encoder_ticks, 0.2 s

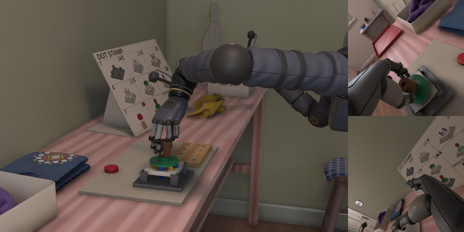R joints 25 25 10 100 -93 60 -132, 597 -226 260, 14 99 6, 99 -14 -3, 96, tips 15 -12 123, 21 106 124, 4 106 125, -13 107 122, -28 104 102. L joints 104 48 -111 104 71 -105 137, 522 330 111, 0 0 -100, -11 -99 0, 39, tips 15 -19 124, 24 -74 125, 6 -74 126, -10 -40 66, -21 -39 60. Torso joints 681. Base. Camera -49 1543 562, 39 -88 -26, -91 -41 0
2332,2333,2166,3188,991,2725,551,96,15,-12,123,21,106,124,4,106,125,-13,107,122,-28,104,102,3230,2598,786,3232,2860,853,3602,39,15,-19,124,24,-74,125,6,-74,126,-10,-40,66,-21,-39,60,681,0,0,2048

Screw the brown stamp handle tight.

2332,2333,2166,3189,991,2725,551,96,15,-12,123,21,106,124,4,106,125,-13,107,122,-28,104,102,3272,2517,705,3102,3044,828,3812,40,15,-19,124,24,-74,125,6,-74,126,-10,-40,66,-21,-39,60,681,0,0,2048
